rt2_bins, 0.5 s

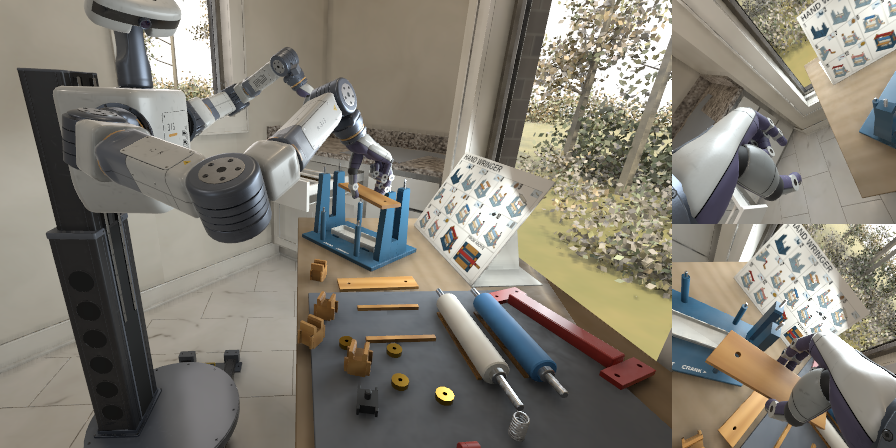R 585 -116 1049, 1 -1 -100, 91 41 0, 46, tips 15 15 124, 24 77 125, 6 77 125, -10 42 57, -22 41 52. L 470 350 1150, 0 0 -100, -98 -20 0, 25, tips 15 -19 124, 15 -75 125, 6 -43 74, -10 -41 66, -22 -39 60. Base. Camera 449 -893 1258, 8 93 -35, 100 -7 4

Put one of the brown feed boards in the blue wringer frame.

0 102 207 153 126 126 166 170 128 128 128 128 128 128 128 128 128 128 128 128 128 128 128 128 128 128 128 128 128 188 128 128 128 128 128 128 128 128 128 128 128 128 128 128 128 128 128 128
